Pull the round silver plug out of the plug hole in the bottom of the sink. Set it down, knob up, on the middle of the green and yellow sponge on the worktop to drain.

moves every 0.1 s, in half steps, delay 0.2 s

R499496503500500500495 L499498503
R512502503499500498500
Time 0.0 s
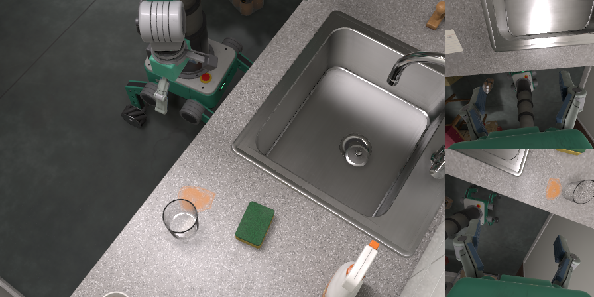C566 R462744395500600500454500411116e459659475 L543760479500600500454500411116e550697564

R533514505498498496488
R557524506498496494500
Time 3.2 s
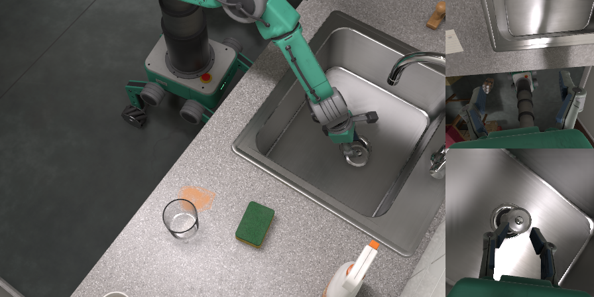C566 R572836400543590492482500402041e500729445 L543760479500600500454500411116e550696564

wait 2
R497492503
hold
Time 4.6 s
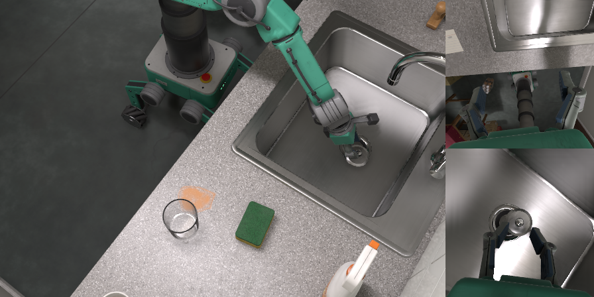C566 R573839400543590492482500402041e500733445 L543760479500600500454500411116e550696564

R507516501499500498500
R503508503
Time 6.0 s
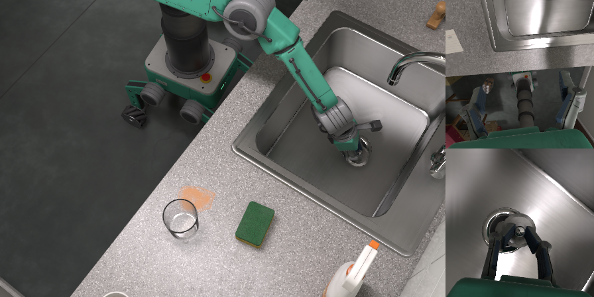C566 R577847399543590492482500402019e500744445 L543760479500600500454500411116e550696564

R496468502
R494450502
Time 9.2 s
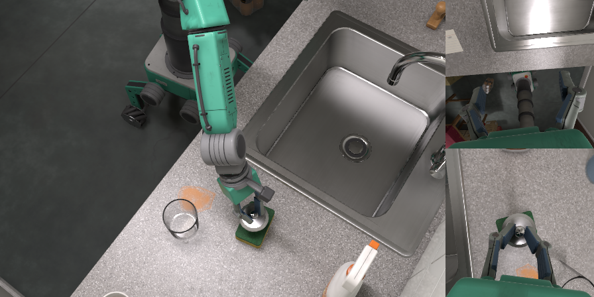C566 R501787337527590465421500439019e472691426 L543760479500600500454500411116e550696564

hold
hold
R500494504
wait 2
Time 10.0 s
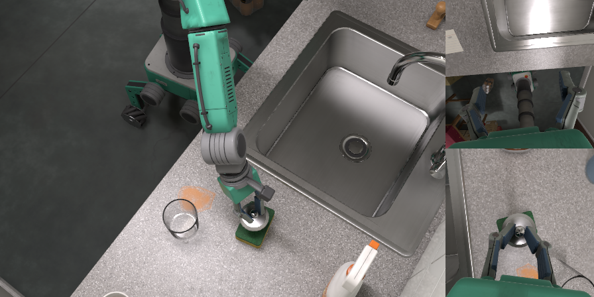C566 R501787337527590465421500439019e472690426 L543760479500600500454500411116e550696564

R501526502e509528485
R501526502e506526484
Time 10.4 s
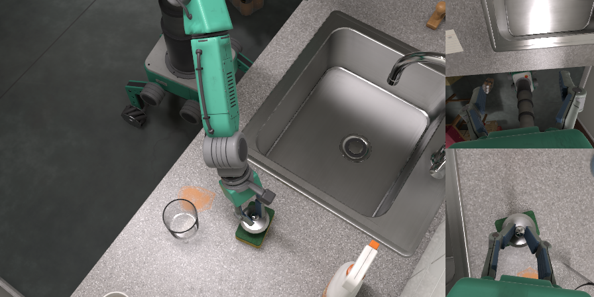C566 R502792337526590465421500439019e473693425 L543760479500600500454500411116e550697564

R497510503500500500503e504518489
R497504503500500500522
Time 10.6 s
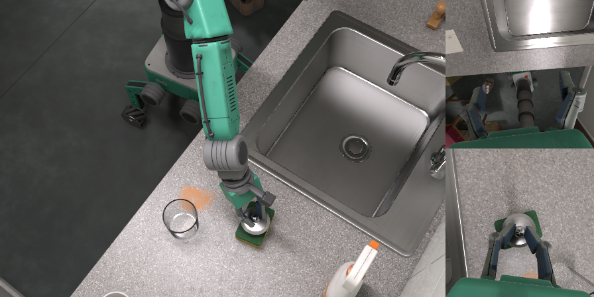C566 R502794337527590465421501439019e473695424 L543760479500600500454500411116e550697564

hold
hold
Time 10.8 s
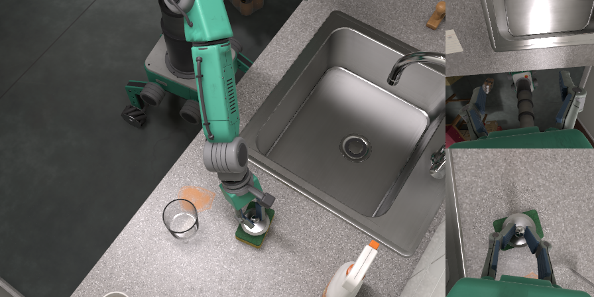C566 R502796337527590465421500439022e473696423 L543760479500600500454500411116e550697564

hold
hold
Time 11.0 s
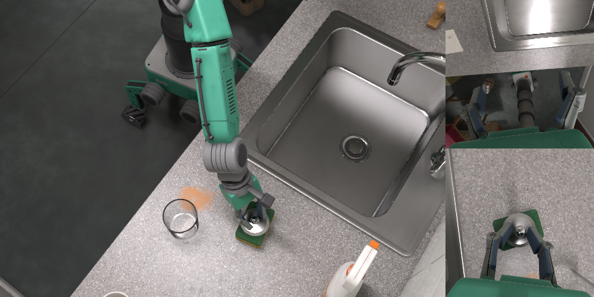C566 R502796337527590466421501439033e473696423 L543760479500600500454500411116e550696564

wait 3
R495478509498500501504
R489458516498500501512
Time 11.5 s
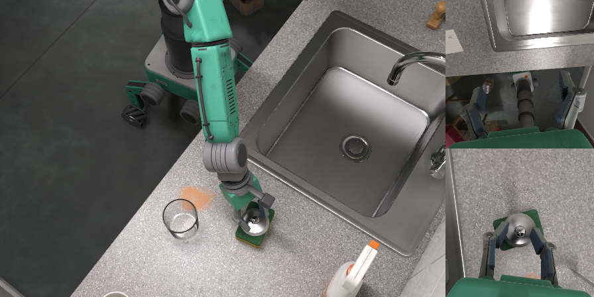C566 R502796337527590466421501439042e473696423 L543760479500600500454500411116e550696564

R485440522500500500500
R481430526500500500516
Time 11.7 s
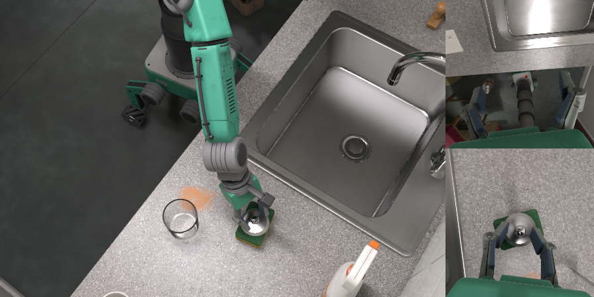C566 R502795337527590465421500439042e473695424 L543760479500600500454500411116e550696564

R480426524
R482430523
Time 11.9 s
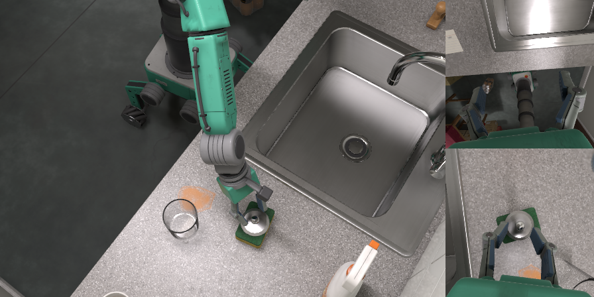C566 R500789339527590465421500439051e471690427 L543760479500600500454500411116e550696564

R485442520e501480528
R489456516
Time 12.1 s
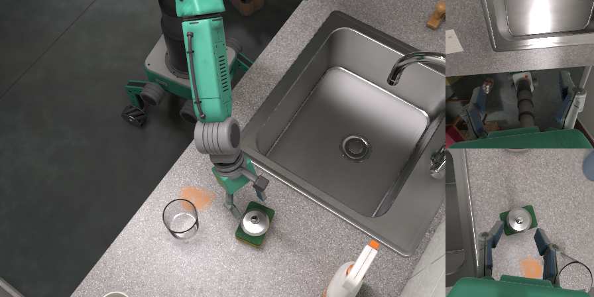C566 R498781342527590465421500439058e470684431 L543760479500600500454500411116e550696564

R495474509
hold
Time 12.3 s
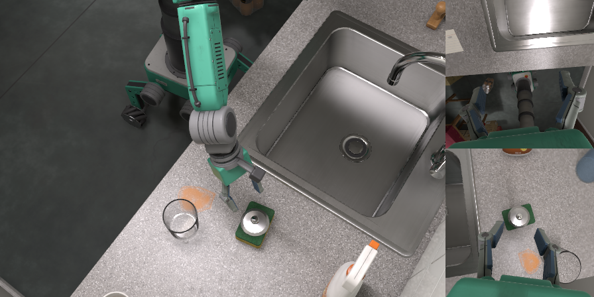C566 R496775344527590465421500439058e469680434 L543760479500600500454500411116e550697564

hold
hold
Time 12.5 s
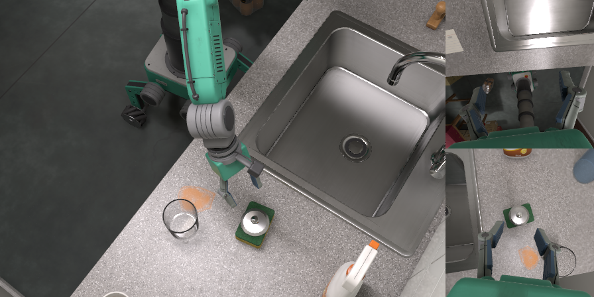C566 R496772344527590465421500439058e469679436 L543760479500600500454500411116e550697564

R497496503
hold
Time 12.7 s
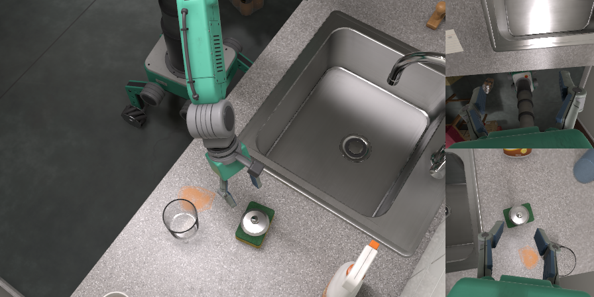C566 R496772344527590465421500439058e469679436 L543760479500600500454500411116e550697564

hold
hold
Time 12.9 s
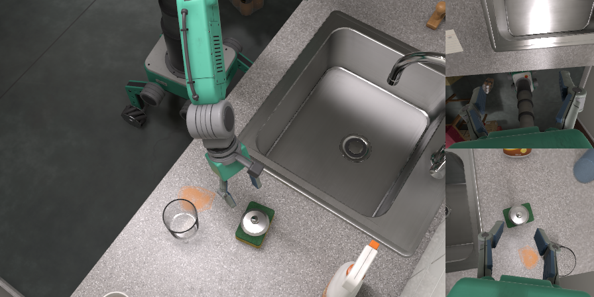C566 R496772344527590465421500439058e469679436 L543760479500600500454500411116e550697564

hold
hold
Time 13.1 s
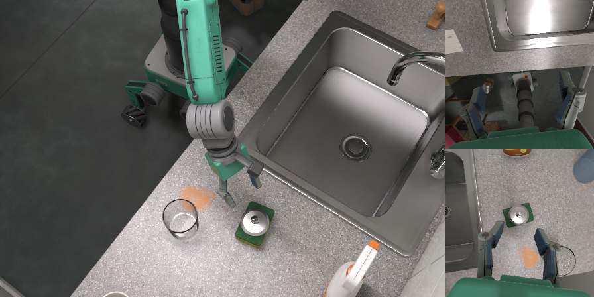C566 R496772344527590465421500439058e469679436 L543760479500600500454500411116e550697564

hold
hold
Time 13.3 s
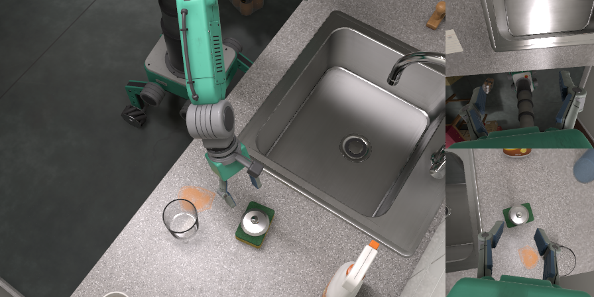C566 R496772344527590465421500439058e469679436 L543760479500600500454500411116e550697564

hold
hold
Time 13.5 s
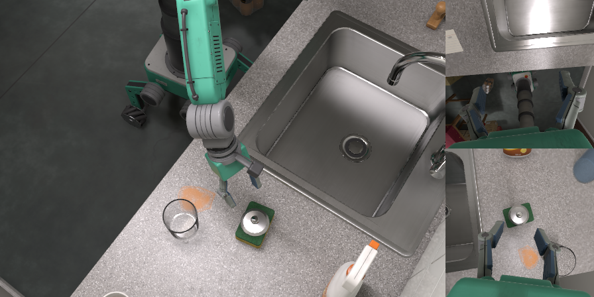C566 R496772344527590465421500439058e469679436 L543760479500600500454500411116e550697564

hold
hold
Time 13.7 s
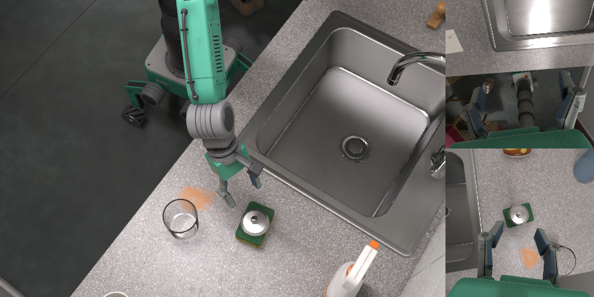C566 R496772344527590465421500439058e469679436 L543760479500600500454500411116e550697564

done
